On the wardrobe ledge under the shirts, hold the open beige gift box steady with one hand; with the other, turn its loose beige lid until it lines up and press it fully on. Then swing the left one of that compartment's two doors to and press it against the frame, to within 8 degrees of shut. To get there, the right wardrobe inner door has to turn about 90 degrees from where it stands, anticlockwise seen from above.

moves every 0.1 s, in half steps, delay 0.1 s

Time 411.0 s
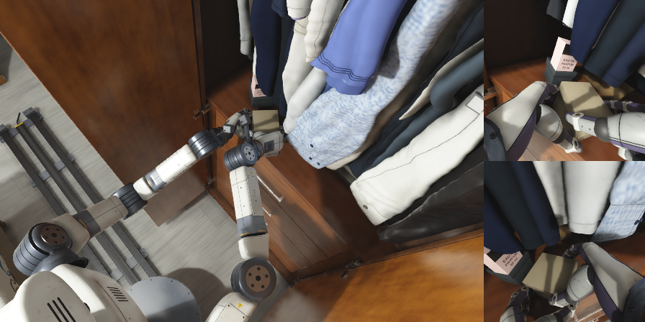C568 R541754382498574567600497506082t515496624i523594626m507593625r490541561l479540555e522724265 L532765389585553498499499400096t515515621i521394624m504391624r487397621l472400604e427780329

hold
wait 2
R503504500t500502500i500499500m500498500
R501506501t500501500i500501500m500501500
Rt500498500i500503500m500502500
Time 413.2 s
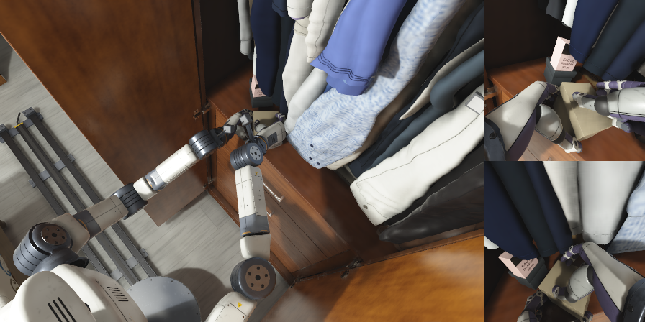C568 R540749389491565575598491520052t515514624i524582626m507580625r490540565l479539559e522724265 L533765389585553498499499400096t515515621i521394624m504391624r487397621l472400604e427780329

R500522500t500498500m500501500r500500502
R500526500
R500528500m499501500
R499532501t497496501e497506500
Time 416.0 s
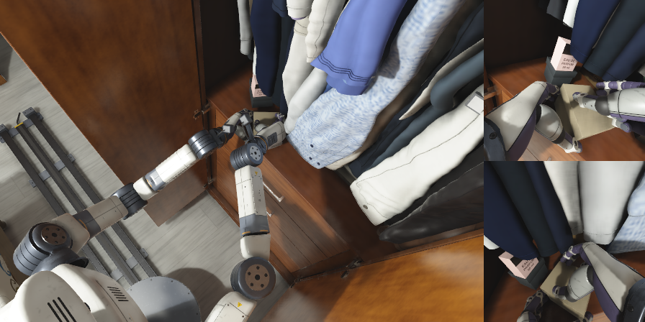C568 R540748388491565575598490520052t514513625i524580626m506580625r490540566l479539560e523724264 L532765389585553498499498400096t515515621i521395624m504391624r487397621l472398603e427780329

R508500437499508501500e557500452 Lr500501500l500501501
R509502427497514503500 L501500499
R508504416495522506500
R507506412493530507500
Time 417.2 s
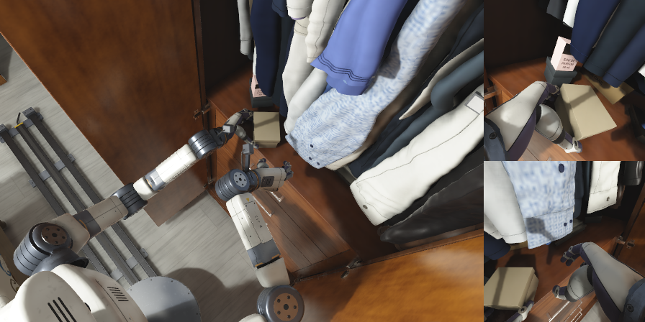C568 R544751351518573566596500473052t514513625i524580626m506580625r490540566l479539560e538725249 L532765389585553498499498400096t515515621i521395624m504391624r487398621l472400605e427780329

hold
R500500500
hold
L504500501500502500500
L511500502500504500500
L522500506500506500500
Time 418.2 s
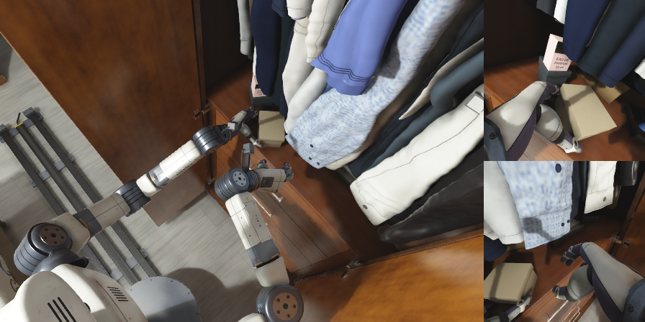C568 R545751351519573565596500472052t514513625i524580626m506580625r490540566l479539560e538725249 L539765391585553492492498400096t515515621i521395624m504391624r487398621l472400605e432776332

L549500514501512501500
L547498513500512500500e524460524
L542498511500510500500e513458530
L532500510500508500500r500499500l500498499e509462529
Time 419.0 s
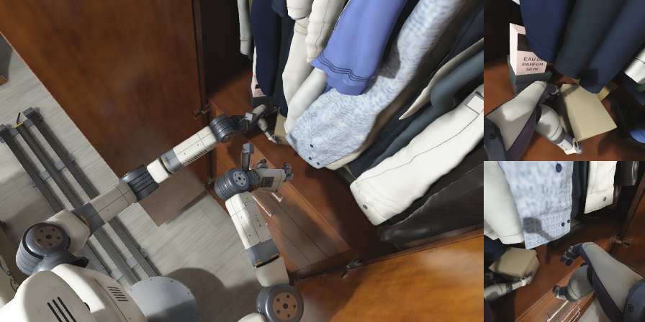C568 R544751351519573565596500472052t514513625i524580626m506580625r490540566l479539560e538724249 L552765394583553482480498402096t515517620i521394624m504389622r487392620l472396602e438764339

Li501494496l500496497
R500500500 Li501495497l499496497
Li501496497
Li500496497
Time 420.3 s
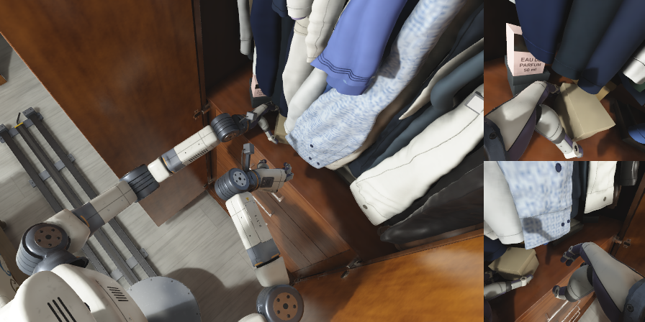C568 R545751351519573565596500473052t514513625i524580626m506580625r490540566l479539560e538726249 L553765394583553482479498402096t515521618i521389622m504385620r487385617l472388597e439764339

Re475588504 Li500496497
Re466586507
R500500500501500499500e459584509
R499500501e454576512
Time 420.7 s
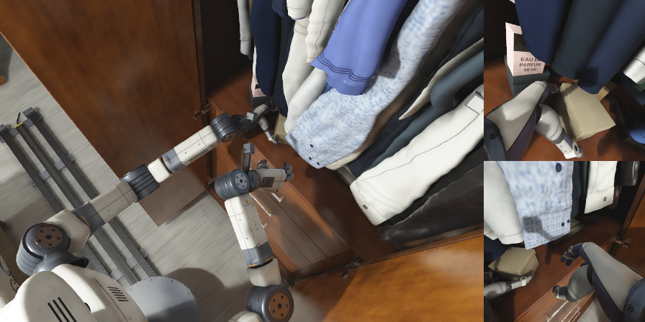C568 R545751351518573565596500473052t514513625i524580626m506580625r490540566l479539560e532742250 L553765394583553482479498402096t515521618i521389622m504385620r487385617l472388597e439764339

Re447572514
Re441566517
Re436562518
Re429558519
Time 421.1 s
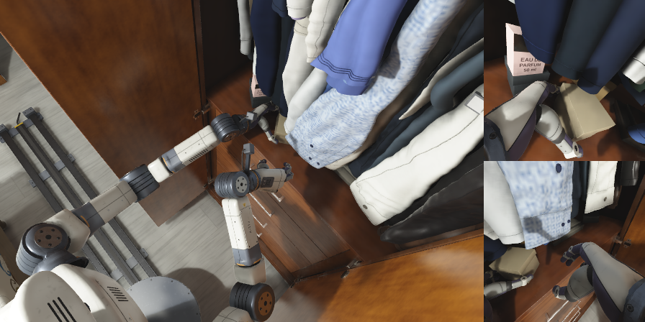C568 R545751351518573566596500473052t514513625i524580626m506580625r490540566l479539560e524752252 L553765394583553482479498402096t515521618i521389622m504385620r487385617l472388597e439764339

R500500500e427550521
Re447532514
hold
R500500500
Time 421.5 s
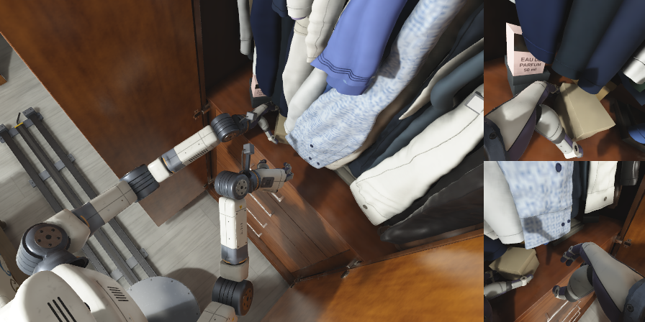C568 R544751351518573566596500473052t514513625i524580626m506580625r490540566l479539560e512762256 L553765394583553481479498402096t515521618i521389622m504385620r487385617l472388597e439764339

hold
hold
R502508480500504500500e513508485 L494500500t500501500i500496497m500499500r500499499l500499499
R505518459500508500500e529514467 L486500504t500502499i501493495m500498499r500498498l500498498
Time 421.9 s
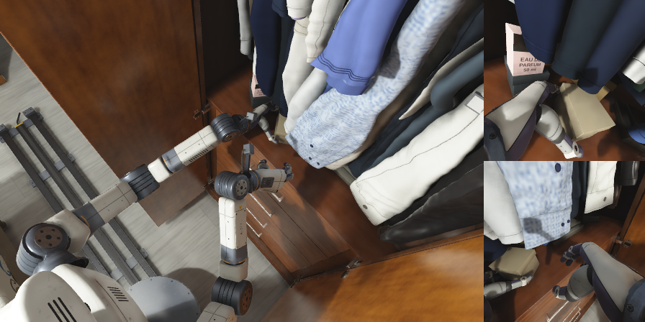C568 R545751351519573566596500473052t514513625i524580626m506580625r490540566l479539560e511762256 L553765394583553482479498402096t515521618i521389622m504385620r487385617l472388597e439764339

R508530437500512500500e544518451 L472498504500496500500i501493495
R509534427500514500500e552516439 L460496502500490500500i501493496
R510540417499514501500e548520435 L443496495500484503500
R510540415499514501500e533528436 L433494485500478503500i500496497
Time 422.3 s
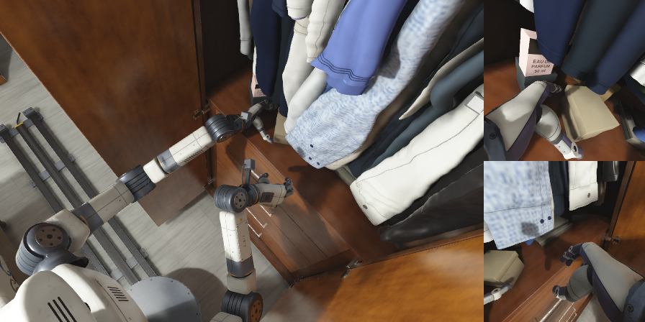C568 R547758336525573564593500464052t514513625i524580626m506580625r490540566l479539560e521766244 L546764395583553486485498401096t515522617i521385620m504384619r487383615l472386595e433768339

R509538422499514501500e515534441 L425496473500470506500i500496497
R508532429500514500500e506534449 L426498463500464506500i500496497
R507528442500512500500e502528459 L430500456499462507500i500496497
R506524452500510500500e502522464 L435504450499460507500t500496503i500509504m500506504r500505503l500505504
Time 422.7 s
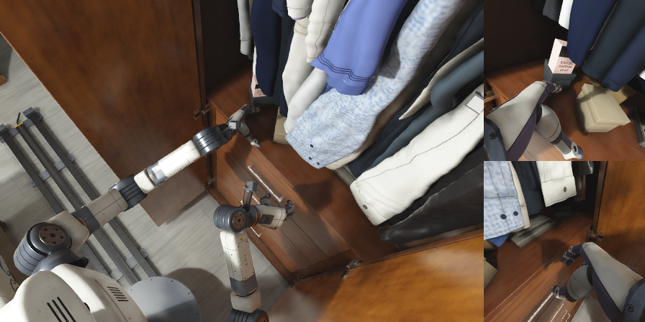C568 R548765322530573561590500456052t514513625i524580626m506580625r490540566l479539560e523773234 L531764389582556505507498400096t515522617i521385620m504383619r487383615l472386595e427778333

R503514473 L436508445499460510500t500489506i500521505m500512506r500511506l500510508e491534459
L436514442499460510500i500518504m500513505l500511508e483524474
R500500500 L426526442499460510500t500488504i500510501m500512502r500510503l500510506e473526476
L418538442498462509500t500488502i500510500m500511500r500509501l501509505e470534465
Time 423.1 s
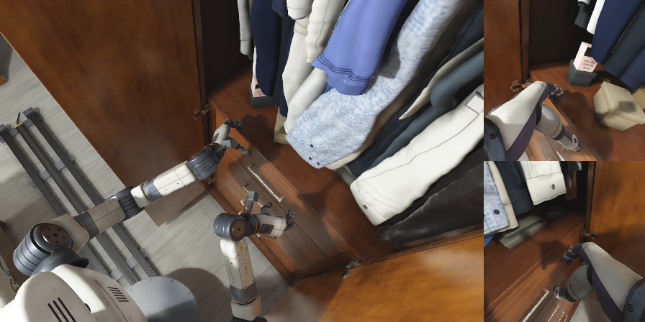C568 R549767318532573561589500454052t514513625i524580626m506580625r490540566l479539560e523774231 L518766379575561526534499406094t515511623i521405625m504398625r487395621l472398604e423784326

L412552445498466509500i500505500m500512500r500514501e461540454
L412560448498470509500t500497500i500504500m500512500r500513500e451540453
L413568454496476507500t500496500i500502500m500505500r500511500l500509503e437536454
L414574458497480506500t500495500m500504500r500505500l500504502e433538443
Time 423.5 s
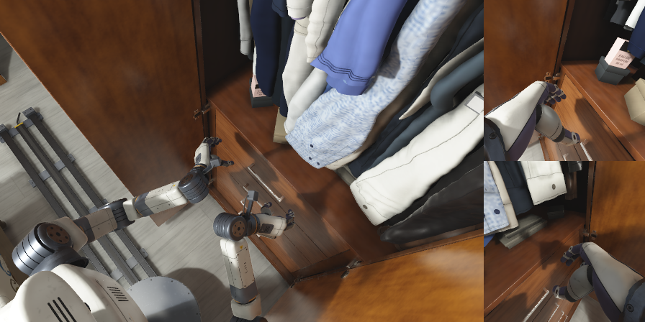C568 R549767318532573561589500454052t514513625i524580626m506580625r490540566l479539560e523774231 L500777370565565539552499415075t515502624i521412625m504411625r487411621l473406607e413792318

L413576465497484506500t500494500i500502500r500502500l500503501e426534439
L415580466497486506500t500495500r500501500l500502501e419528441
L415578469496488504500t500498500i501500500l500503501e412518451
L415578469497488503500t500495500i500503500m500502500e408512455
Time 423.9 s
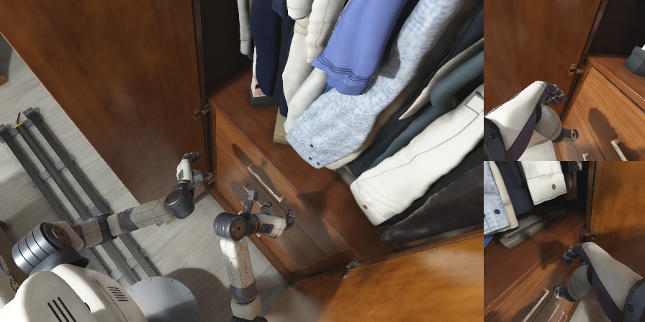C568 R549766319532573561589500454052t514513625i524580626m506580625r490540566l479539560e523774231 L486790364559567544560500420067t515496624i521413625m504413625r487413621l472410609e402796309

L412574469497490503500t500497500i500501500m500501500e406504455
L411572468497490503500t500495500i500502500m500501500e404498454
L408566465497492503500t500499500i500499500m500499500e404490454
L406562464497492503500e403484456
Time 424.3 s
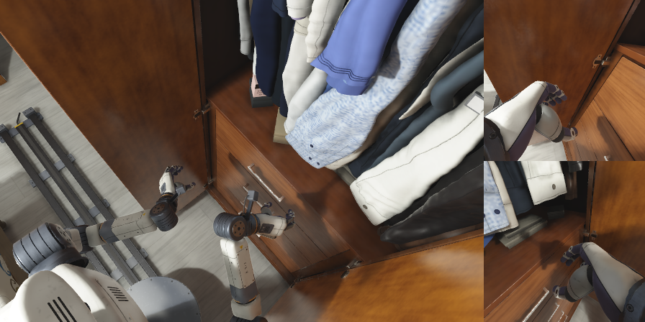C568 R549767319532573561589500454052t514513625i524580626m506580625r490540566l479539560e523774231 L468805358555569547565499424062t515492624i521415625m504414625r487413621l472411609e384798300

L403556461499492501500t500501500e401474457
L402550460499492501500t500501500i500499500e400466456
L400542459e399456457
R500500500 L396536457500496503500e399448460
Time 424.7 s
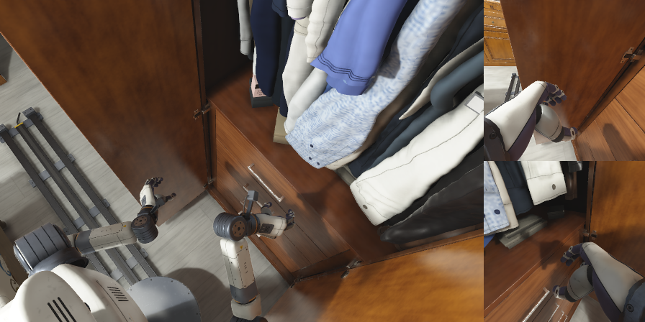C568 R549766319532573561589500454052t514513625i524580626m506580625r490540566l479539560e523774231 L449815350552570549569499427063t515492624i521414626m504413625r487413621l472411609e364793291

L393530457500496503500e399438466
L392526459500496500500e402428468
L389524468e404418475
L387522482e409408488
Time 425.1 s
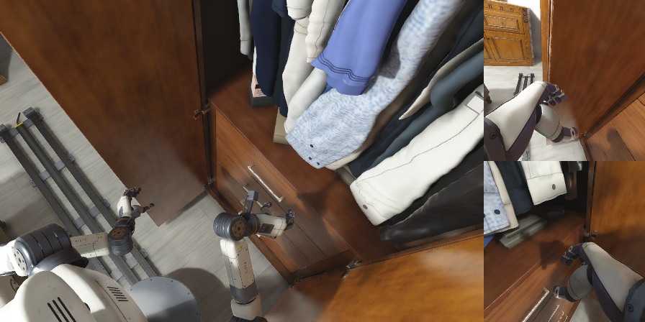C568 R549766318532573561589500454052t514513625i524580626m506580625r490540566l479539560e523774231 L428821342551570550570500429063t515492624i521414626m504413625r487413621l472411609e344781284

L389518507e418404510
L395514532500502500500e434410508
L418508555499504501500e456436492
L441502565499504501500e478464480
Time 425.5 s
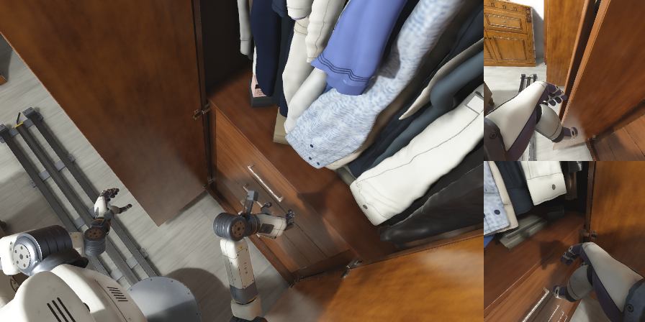C568 R549766318532573561589500454052t514513625i524580626m506580625r490540566l479539560e523774231 L407824345551570549570499428063t515492624i521414626m504413625r487413621l472411609e328763284

L468498563501504501500e495492482
L487500553e505510486
L499500531e507514493
L501500514500500500500e505508497
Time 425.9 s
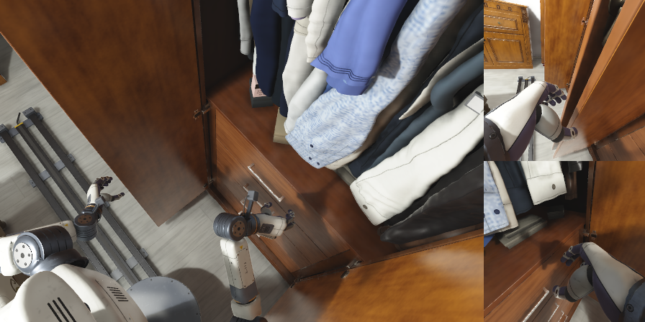C568 R549766318532573561589500454052t514513625i524580626m506580625r490540566l479539560e523774231 L401824357552570548568500426064t515492624i521414626m504413625r487413621l472411609e326760281

hold
hold
hold
L517500502e514520488
L534500507e527540482
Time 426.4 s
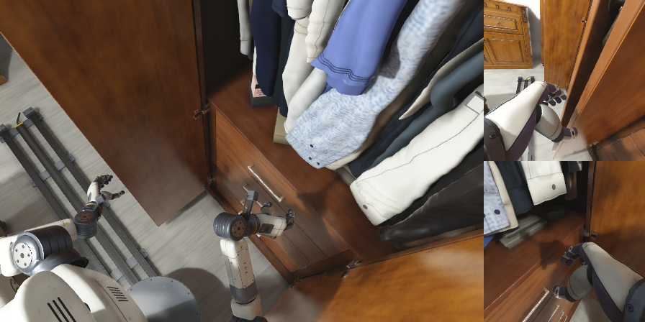C568 R549766318532573561589500454052t514513625i524580626m506580625r490540566l479539560e523774231 L401824357552570548568500426064t515492624i521414626m504413625r487413621l472411609e326760280

L545500519
L544500529
L540500533
L536500529
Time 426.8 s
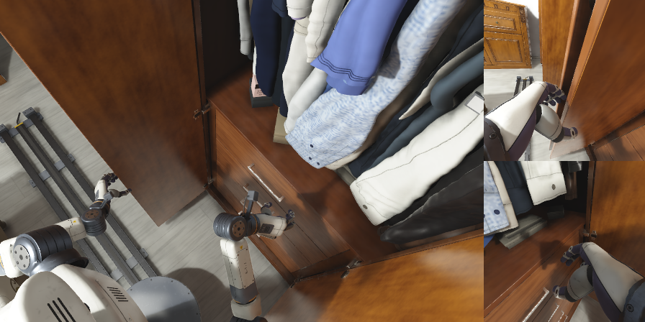C568 R549766318532573560589500454052t514513625i524580626m506580625r490540566l479539560e523774231 L410824361552570548568500427064t515492624i521414626m504413625r487413621l472411609e333770281

L529500518
L526498507e517518518
L525500493e515516508
L527500482e515516498
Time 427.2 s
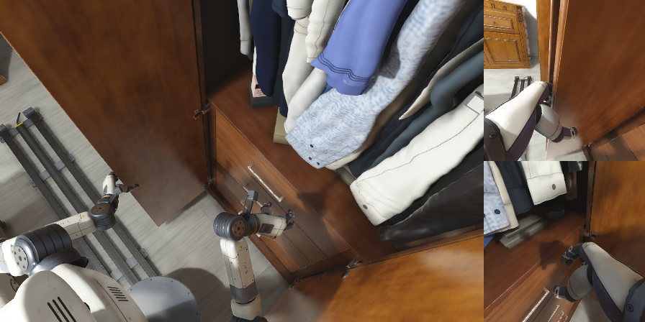C568 R549766319532573560589500454052t514513625i524580626m506580625r490540566l479539560e523774231 L415824364552570548568500427063t515492624i521414626m504413625r487413621l472411609e336773284

L532500467e519520485
L541500454e526524477
L555500445e535532470
L565500437i500501500e545538465
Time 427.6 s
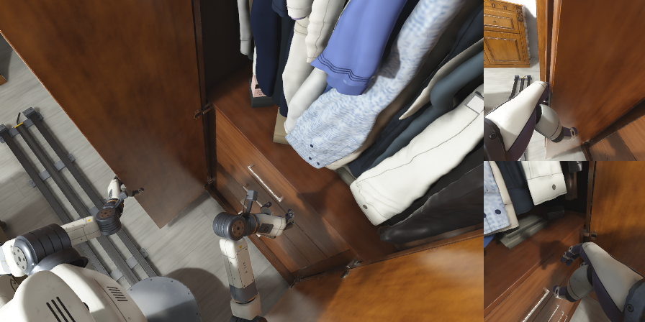C568 R548766319532573560589500454052t514513625i524580626m506580625r490540566l479539560e523774231 L420824359552570548568500427064t515492624i521413625m504413625r487413621l472411609e339777282

L576500434e556546462
L584500430e566548463
L589500434500504500500e566544468
L590500439500510500500i500503500m500501500e562536475
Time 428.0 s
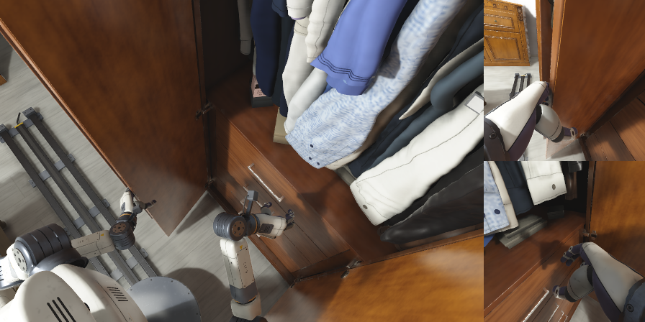C568 R549766319532573560589500454052t514513625i524580626m506580625r490540566l479539560e523774231 L434824346552570548568500427065t515492624i521412625m504413625r487413621l472411609e349785275

L589500446500514500500i500504500m500501500e556530491
L589500451500516500500i500504500e553528507
L591500458500516500500i500505500e556528518
L593500463500516500500e558528531
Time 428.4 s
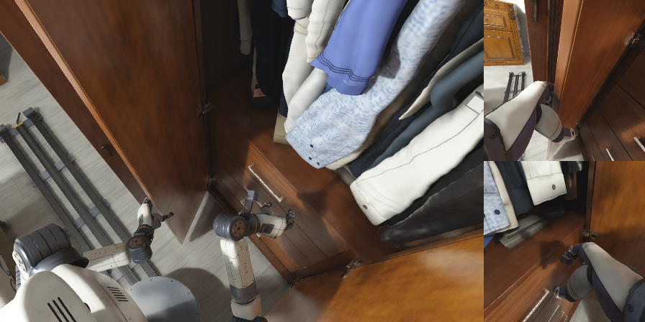C568 R549766318532573560589500454052t514513625i524580626m506580625r490540566l479539560e523774231 L454824334556570544561500421064t515492624i521412625m504414625r487413621l472411609e363793274

L596500468500516500500i500505500e561528552
L596500474499518499500e565526553
L597500482497518500500i500506500e570522560
L598500486499518501500e574516553
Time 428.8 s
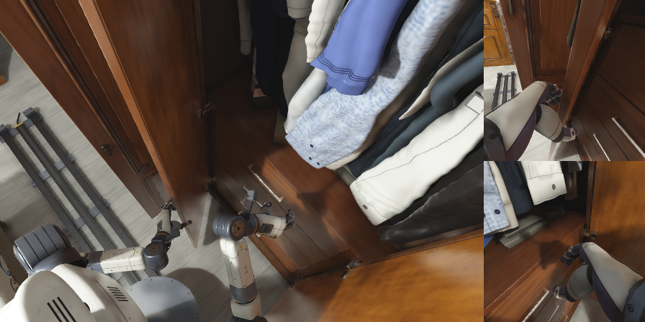C568 R549767319532573560589500454052t514513625i524580626m506580625r490540566l479539560e523774231 L472824328560570537553500415064t515492624i521412625m504414625r487413621l472411609e376798283

L600500493500516500500e577510564
L600500499500516500500e578508551
L598500508500516500500i501506501e576506539
L598500513500518500500e575502527
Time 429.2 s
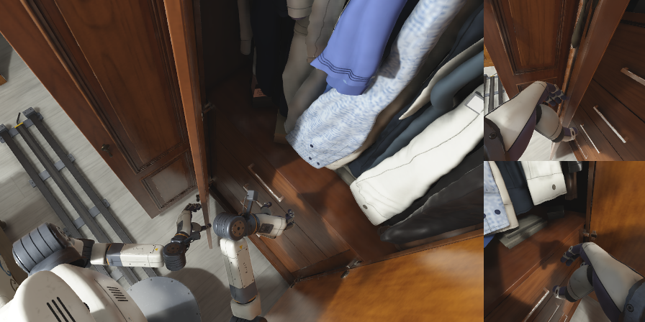C568 R549766319532573560589500454052t514513625i524580626m506580625r490540566l479539560e523774231 L489824327563570532545500410063t515492624i520415625m504414625r487413621l472411609e388799291

L597498518500518500500e572498527
L596498525499518499500i501502500e571494529
L589500529500516500500e568492529
L581500533500514500500i501500500e561488528
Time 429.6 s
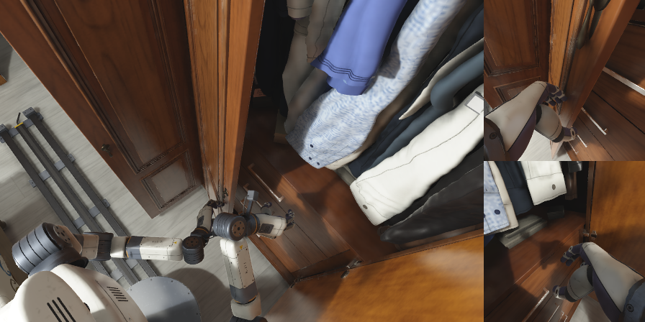C568 R549766318532573560589500454052t514513625i524580626m506580625r490540566l479539560e523774231 L511824331567570523533500406062t515492624i521417626m504414625r487413621l472411609e406799298

L571500532500512500500i500498500e554486527
L563498532500512500500i500497500
L553500531500510500500i499497499
L545500530500510500500
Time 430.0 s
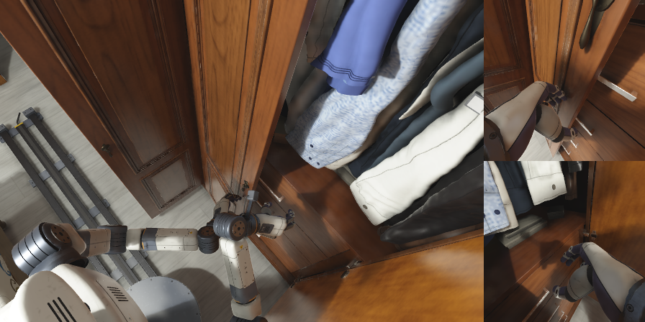C568 R549766318532573560589500454052t514513625i524580626m506580625r490540566l479539560e523774231 L524824336569571518525500403062t515492624i521416626m504414625r487413621l472411609e416796303

L538500526500508500500i500498500
L534500522500506500500
L528498520500506500500
L522500517
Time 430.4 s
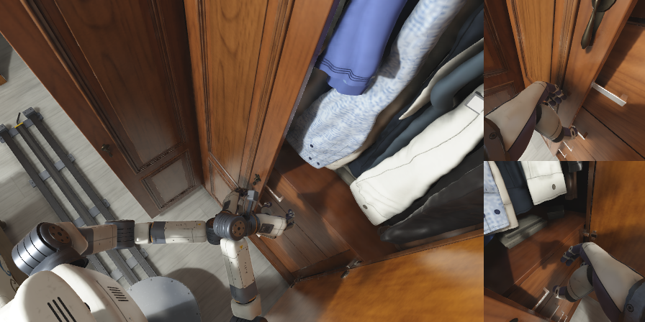C568 R549766319532573560589500454052t514513625i524580626m506580625r490540566l479539560e523774231 L532824341569571514520500402064t515492624i521413626m504414625r487413621l472411609e421794306

L518500516500504500500
L515500513
L512498511
L512500508e509494511
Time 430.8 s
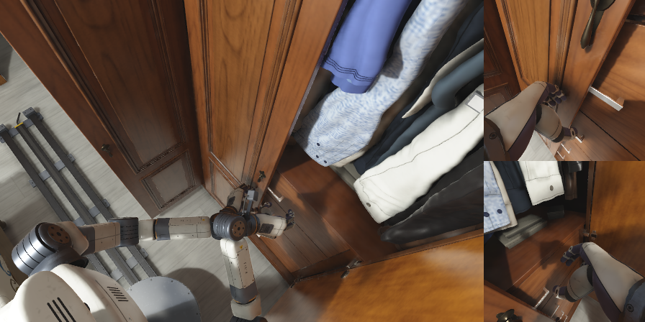C568 R548766318532573561589500454052t514513625i524580626m506580625r490540566l479539560e523774231 L535824344570571513518500402062t515492624i520416625m504414625r487413621l472411609e423793307

L512500505i502496500
hold
Li503494500
Li503493500
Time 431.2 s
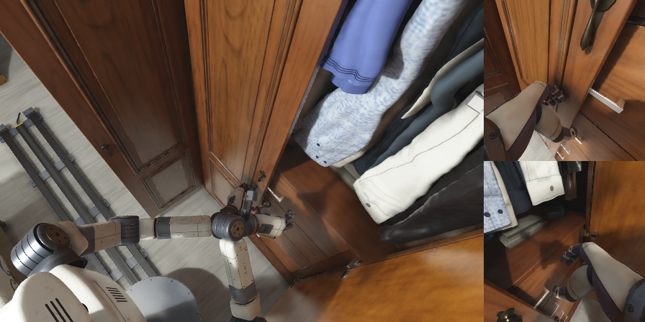C568 R548766318532573561589500454052t514513625i524580626m506580625r490540566l479539560e523774231 L535824344569571514519500402061t515492624i519418625m504414625r487413621l472411609e424793308

Li504492500
Li504492500
L496500502i504491500
L474498499i505491500
L446496494500500500500i505492500
